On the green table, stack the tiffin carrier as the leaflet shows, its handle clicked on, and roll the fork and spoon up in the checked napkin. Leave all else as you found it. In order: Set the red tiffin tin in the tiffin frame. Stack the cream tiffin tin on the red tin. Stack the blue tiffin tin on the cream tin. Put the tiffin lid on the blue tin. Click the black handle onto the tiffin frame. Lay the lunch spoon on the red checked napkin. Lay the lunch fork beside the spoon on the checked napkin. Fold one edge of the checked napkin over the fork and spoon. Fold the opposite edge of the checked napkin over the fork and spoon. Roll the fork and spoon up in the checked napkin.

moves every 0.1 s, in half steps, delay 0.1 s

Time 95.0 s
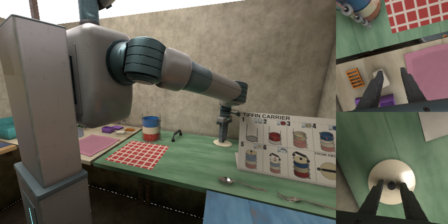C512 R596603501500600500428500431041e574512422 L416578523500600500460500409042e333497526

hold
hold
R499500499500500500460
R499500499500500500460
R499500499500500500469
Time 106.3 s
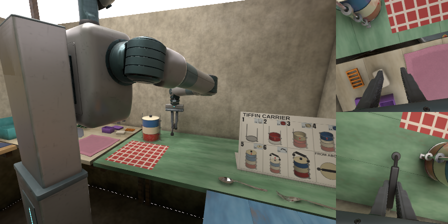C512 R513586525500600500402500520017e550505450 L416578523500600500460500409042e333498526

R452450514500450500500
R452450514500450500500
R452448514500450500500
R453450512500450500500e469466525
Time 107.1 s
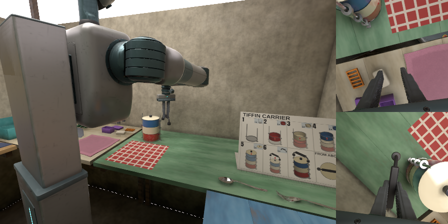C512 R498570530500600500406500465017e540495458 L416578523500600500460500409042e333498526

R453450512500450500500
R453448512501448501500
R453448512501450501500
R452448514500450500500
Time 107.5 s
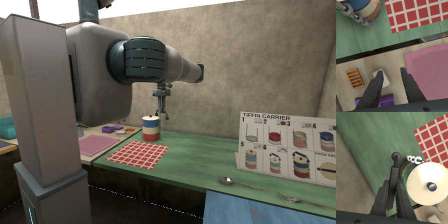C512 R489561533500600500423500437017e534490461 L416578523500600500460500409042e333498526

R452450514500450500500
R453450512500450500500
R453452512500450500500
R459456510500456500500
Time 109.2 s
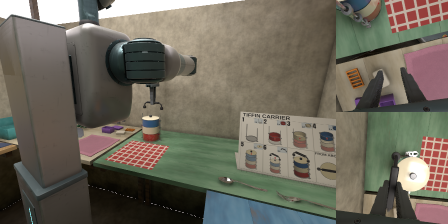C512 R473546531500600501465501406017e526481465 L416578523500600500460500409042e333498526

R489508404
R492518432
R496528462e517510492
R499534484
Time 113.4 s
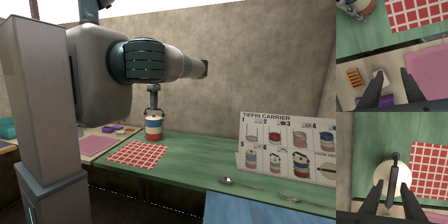C512 R477551517500600500466500406042e539484459 L416578523500600500460500409042e333498526

R500398497
R500418497
R500440497
R500468497
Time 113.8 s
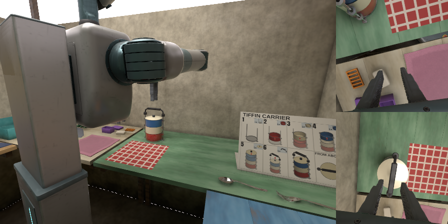C512 R477534517500600500466500406042e538474458 L416578523500600500460500409042e333498526

hold
hold
hold
B499500500
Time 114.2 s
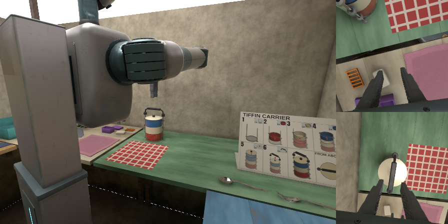C512 R477530517500600500466500406042e538472458 L416578523500600500460500409042e333498526

B494498504
B483494512
B471490522
B459486530
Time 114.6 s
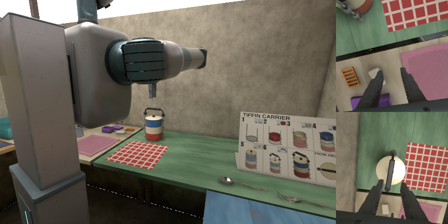C512 R473531515500600500468500405042e536472457 L412579519500600499462499408042e330498522

B450482537
B444479542
B440478545
B439478546
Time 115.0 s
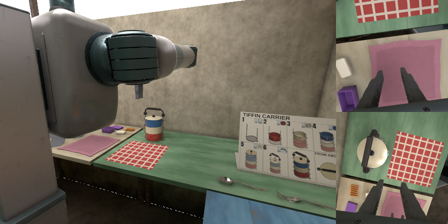C512 R455530499500600500477500403042e523472447 L394578497500600500471500404042e311497491

B440478545
B444479542
B450482538
B459485531
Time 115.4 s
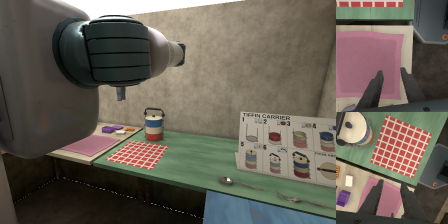C512 R432530472500600500491500400042e507472433 L372578462500600500485500401042e292498449

R503502501 B469489524
B480493515
hold
hold
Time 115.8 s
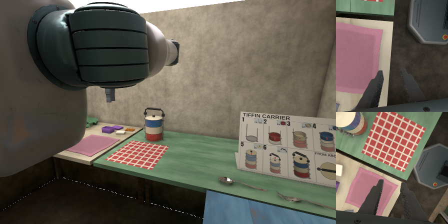C512 R423530460500600500498500400042e500472425 L364578446500600500491500400042e284498424

hold
hold
hold
hold
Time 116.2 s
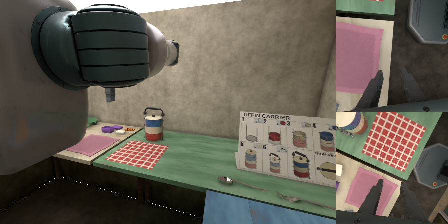C512 R423530461500600500497500400042e500472425 L364578447500600500491500400042e284498424

hold
hold
hold
hold
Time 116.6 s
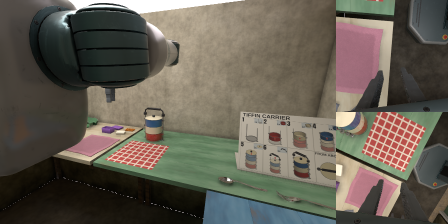C512 R423530461500600500497500400042e500472425 L364578447500600500491500400042e284498424

R505502496500500500486
R515506490
R532512484500502500500
R562524472500504500500
R590534460500506500500
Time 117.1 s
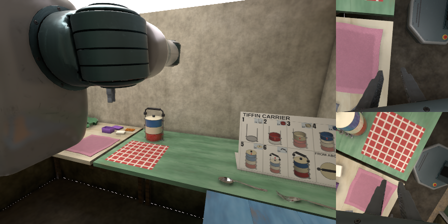C512 R425531460500600500497500400028e502472424 L364578447500600500491500400042e284498424

R610542453500506500500
R619544448500506500500e620528459
R620546445500506500500e623530451
R620548445500506500500e618526445
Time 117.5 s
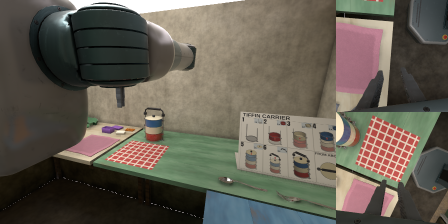C512 R442537454500600501494501400028e519477419 L364578447500600500491500400042e284498424

R620548445498508501500
R622548445497508499500
R622546445497508499500
R622546445499506498500
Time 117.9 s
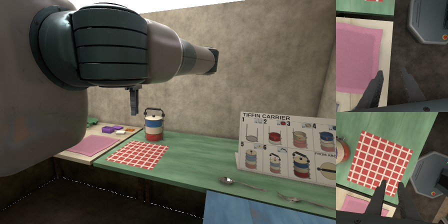C512 R462545445500600501490500401028e539482409 L364578447500600500491500400042e283498424

R623548446500506500500
R621548447500506500500
R621548447500506500500e590522402
R620548446499506498500
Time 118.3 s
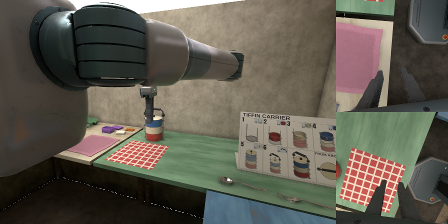C512 R482553436499600501486501401028e557487395 L364578447500600500491500400042e283498424

R620548446499508498500
R622546445499508498500
R622548445500508500500
R621548447500506500500
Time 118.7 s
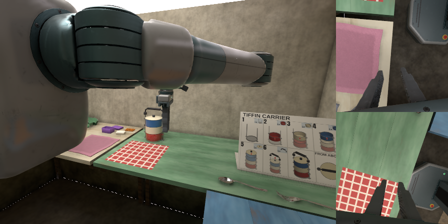C512 R500559429500600501483500402028e571491377 L364578447500600500491500400042e283498424

R621548447500506500500e552510383
R620548445499506498500
R620548446500508500500
R620550446500508500500
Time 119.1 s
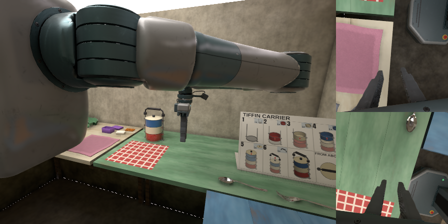C512 R520567420500600500479500402028e580493357 L364578447500600500491500400042e283498424

R621548447500508500500
R621548447499506498500
R621548447499506498500
R620548446501506497500
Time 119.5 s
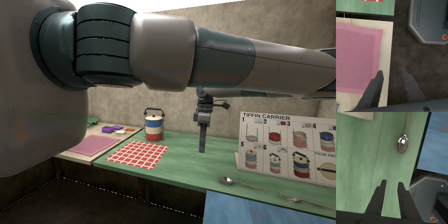C512 R540575411499600500475500403028e585495338 L364578447500600500491500400042e284498424

R620548446502508499500
R618550446
R616554450500506500500e501496439
R606556453499506498500e500494451
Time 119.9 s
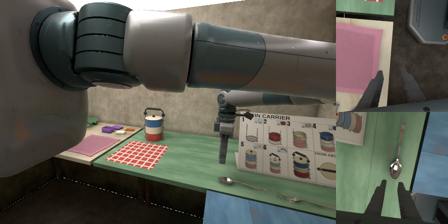C512 R563585402499600500471500404028e587496323 L364578447500600500491500400042e284498424

R583550461499506498500
R558540474
R531524485
hold
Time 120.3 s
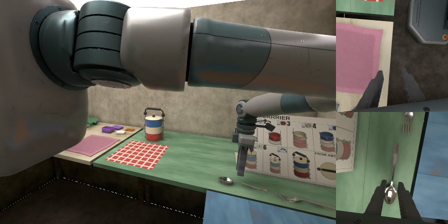C512 R577592395499600500468499405028e587495316 L364578447500600500491500400042e284498424

hold
hold
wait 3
R496500500
hold
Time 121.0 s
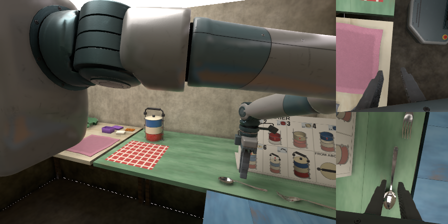C512 R580594394500600500468500405028e587495316 L364578447500600500491500400042e284498424

hold
hold
hold
R499512498
R499526498500498500500
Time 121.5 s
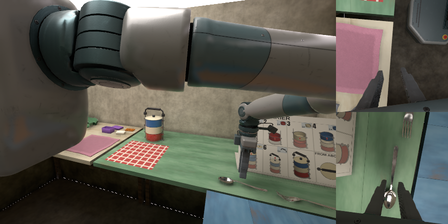C512 R579594395500600500468500405028e587495316 L364578447500600500491500400042e284498424

R498548496500496500500
R498562496
R498558496
R499546498
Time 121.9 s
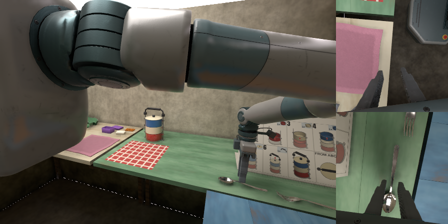C512 R579599394500600500469499405028e586497318 L364578447500600500491500400042e284498424

hold
R499512498
hold
hold
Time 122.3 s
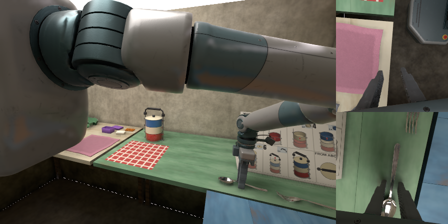C512 R579606394500600500469499405028e586499320 L364578447500600500491500400042e284498424

hold
R500500500502500499472 L499502498500500500483
hold
hold
hold
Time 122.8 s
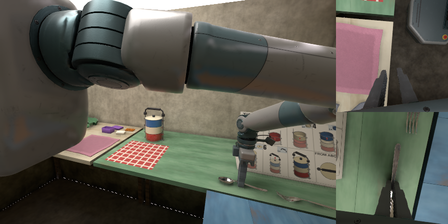C512 R579606394500600500469500405006e586499319 L364578447500600500491500400025e284498424

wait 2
R496494500 L505504502
R490482503 L513508505500504500500
R469472513 L529520515500508500500
R434470530 L551534526500514500500
R401474544 L569546537500518500500
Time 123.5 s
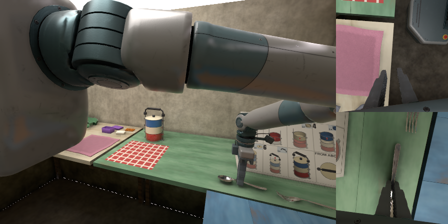C512 R578604395500600501469501405006e586499319 L366579448500600500489500401025e286498426

R382482554e496508573 L585552545500520500500
R374488557e492514584 L587554546502522499500
R370490557e488518593 L586554545502522499500
R370492557e481526598 L574546537502518499500
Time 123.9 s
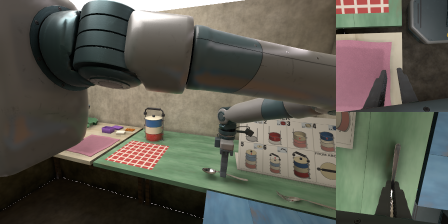C512 R563601402501600500469501405006e586500329 L377586454500600499480499402025e298504437

R370492557e477526603 L556534528502514499500
R371494559e472522607 L536522518
R370494557 L517512507502504499500
R370494557
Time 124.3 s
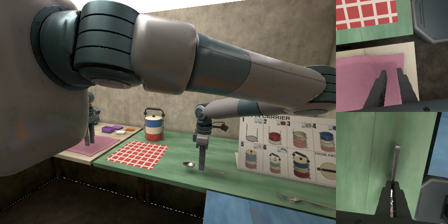C512 R539599413500600500469500405006e582504346 L390594460500600500470500405025e309509443

R370494557
R370494557
R370494557
R371494559501500502500e429518615
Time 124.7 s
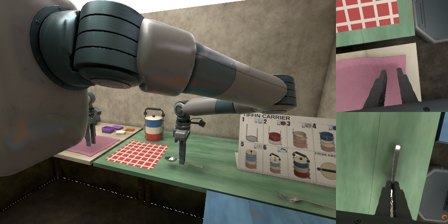C512 R520598422500600500469500405006e575509365 L390594461500600500469500405025e309509444

R371494559
R371494559
R370494557
R371494559 L499500498
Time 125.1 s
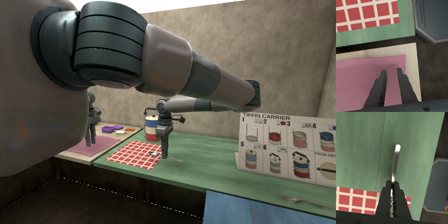C512 R496597433500600500469500405006e562512384 L390594461500600500469500405025e309509444

R370496557
R372496556e393510590
R375498554
R390498549
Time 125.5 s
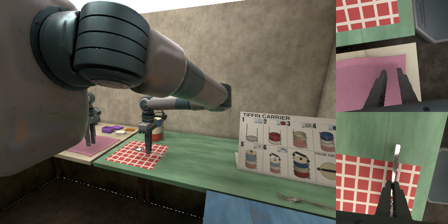C512 R474596443500600500469500405006e546515400 L390594461500600500469500405025e309509444

R416502537
R447504524501502502500
R474504511
hold
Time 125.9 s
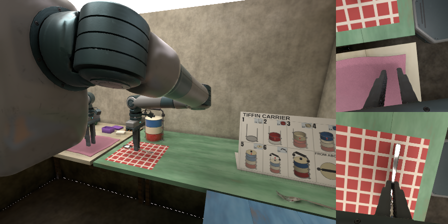C512 R458596451500600500469500405006e532516409 L390594461500600500469500405025e309509444

hold
hold
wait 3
R504500498
hold
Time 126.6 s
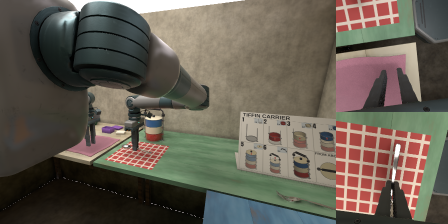C512 R457596451499600500468500405006e531517410 L390594461500600500469500405025e309509444

hold
hold
R497510499
R496520500
R494540501
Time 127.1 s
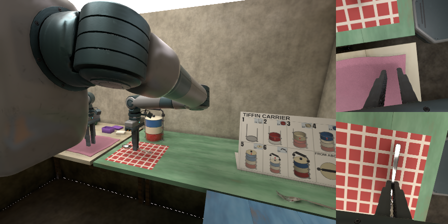C512 R457596451499600500468500405006e531517410 L390594461500600500469500405025e309509444

R494550501
R497550499
R499538498
R499522498
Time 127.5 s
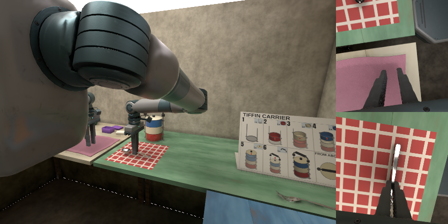C512 R457604452499600500468500405006e529521409 L390594461500600500469500405025e309509444

hold
hold
hold
R501500497499500498510
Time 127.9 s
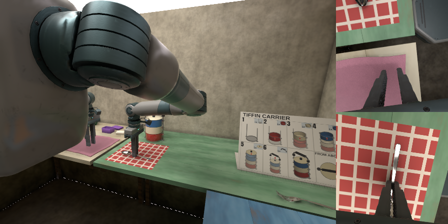C512 R456606452499600500468500405006e528522409 L390594461500600500469500405025e309509444

R501500497500500500509
hold
hold
hold
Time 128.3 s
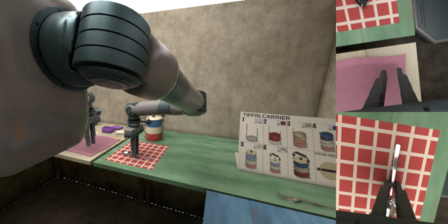C512 R456606452500600500468500405015e528522409 L390594461500600500469500405025e309509444

R501486497
R505468497500502500500
R525452488500514500500e529468495
R550448475500526500500
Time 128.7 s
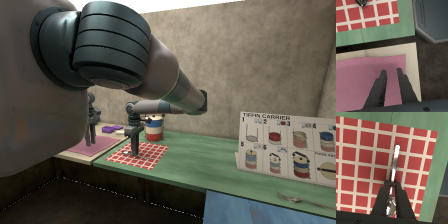C512 R457603451500600500468500405015e529521409 L390594461500600500469500405025e309509444

R574458464500538500500
R586474458500544500500
R592486455500548500500
R592492455499548498500
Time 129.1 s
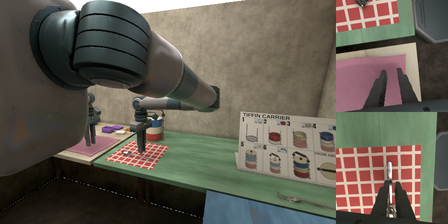C512 R469596446500600501448500414015e539517404 L390594461500600500469500405025e309509444

R593494454499550498500
R594496456500548500500
R593498454500548500500e572492429
R592498455498548501500
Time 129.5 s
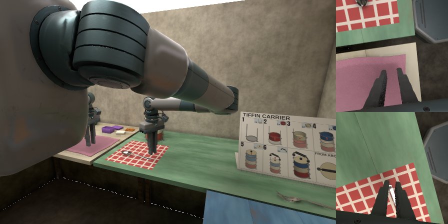C512 R482595440500600501429500430015e552517393 L390594461500600500469500405025e309509444

R592496455498548501500
R592496457500550500500
R592496455499548498500
R592498455499548498500
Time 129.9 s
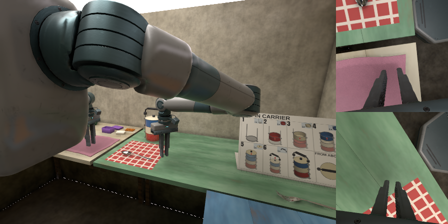C512 R500595432500600501410500456015e564515380 L390594461500600500469500405025e309509444

R592498455499548498500
R593498454500550500500
R592498457500548500500e544480418
R592498455500548500500
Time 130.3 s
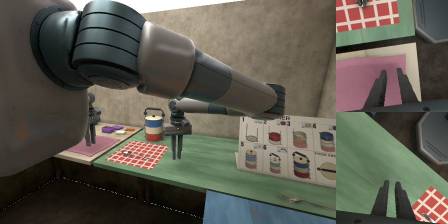C512 R515594425500600500402500483015e573514366 L390594461500600500469500405025e309509444

R592498455500548500500
R592498455500548500500
R592498455500548500500
R592498455500548500500
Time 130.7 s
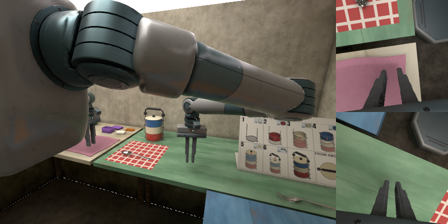C512 R529594418500600500400500507015e579510352 L390594461500600500469500405025e309509444

R593498454500550500500
R593498454500550500500
R592498457500548500500
R592498455499548498500
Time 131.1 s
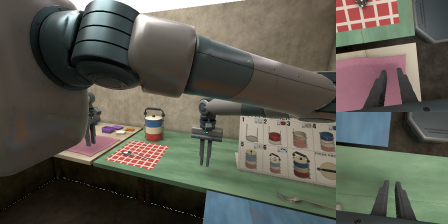C512 R546593410500600500408500538015e584507338 L390594461500600500469500405025e309509444

R592498455499548498500
R592498455499548498500e509470437
R592498455500548500500
R592498457500548500500
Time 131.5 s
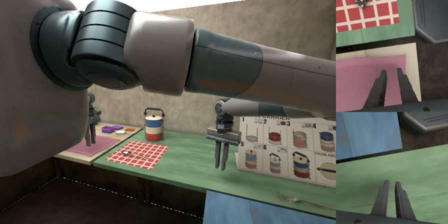C512 R560593404500600500420500560015e586503326 L390594461500600500469500405025e309509444

R592498455500548500500
R592498455500548500500
R592498455500550500500
R592498455500550500500
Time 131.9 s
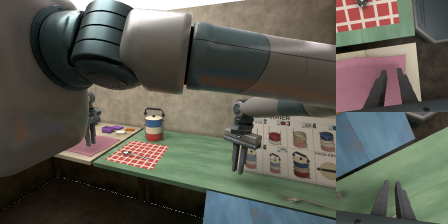C512 R577592396500600500442500582015e586499316 L390594461500600500469500405025e309509444

R591498458501548497500
R592498455499548498500
R590500456499548498500
R592500455500548500500
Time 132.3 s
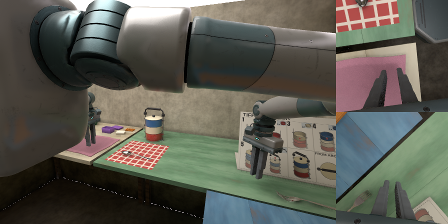C512 R593592389500600500468500595015e586496310 L390594461500600500469500405025e309509444

R591500458502548499500
R592498457502548499500
R592500455499548498500
R592502455499548498500
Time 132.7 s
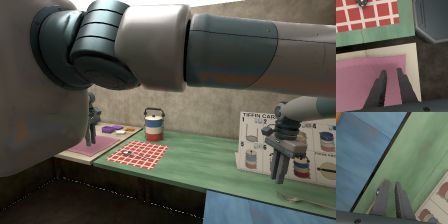C512 R608592382499600500495500600015e586495305 L390594461500600500469500405025e309509444

R588506457499548498500
R584510459499546498500
R566514467500536500500
R548514474500526500500
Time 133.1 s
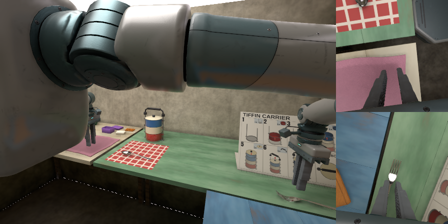C512 R623593375500600500523501597015e586495305 L390594461500600500469500405025e309509444

R525510488501514497500
R512504492501508497500
hold
R499500498
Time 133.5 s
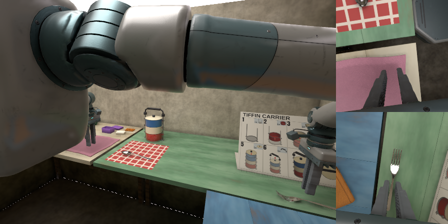C512 R628594372500600500531500595015e586496306 L390594461500600500469500405025e309509444

hold
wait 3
R497500499
R496500500
hold
